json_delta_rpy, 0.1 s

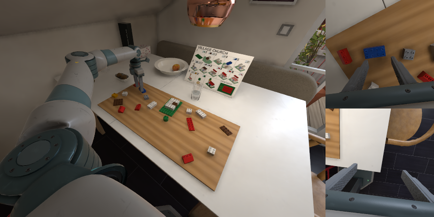R 417 -310 333, 0 0 -100, 0 -100 0, 128. L 617 677 55, 0 -1 -100, -28 -96 1, 65. Base. Head 38 43. Camera 113 52 576, 57 45 -68, 62 -78 0

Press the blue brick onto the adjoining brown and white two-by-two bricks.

{"right": {"position": {"x": 1.7, "y": 0.2, "z": -0.6}}, "left": {"position": {"x": 1.4, "y": 0.3, "z": -1.2}, "rotation": {"roll": 0.0, "pitch": 0.2, "yaw": 0.0}}, "base": {"forward": 11.8, "left": 0.6, "turn_left": 0.0}}
